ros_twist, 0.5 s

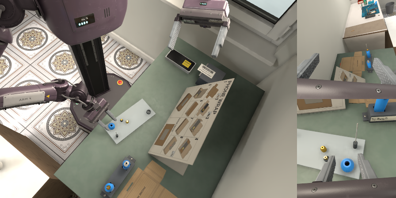R 359 -91 55, 66 31 -68, 42 -91 0, 45. L 440 141 567, 58 -69 -42, -81 -43 -41, 110. Base. Camera 635 -167 974, -29 30 -91, 53 84 10

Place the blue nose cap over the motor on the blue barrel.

right_twist: {linear: {x: 0.001, y: 0.001, z: -0.055}, angular: {x: 0.00, y: 0.00, z: 0.00}}
right_gripper: {position: 0.045}
left_twist: {linear: {x: 0.000, y: 0.000, z: 0.000}, angular: {x: 0.00, y: 0.00, z: 0.00}}
left_gripper: {position: 0.110}
cmd_vel: {linear: {x: 0.000, y: 0.000}, angular: {z: 0.000}}
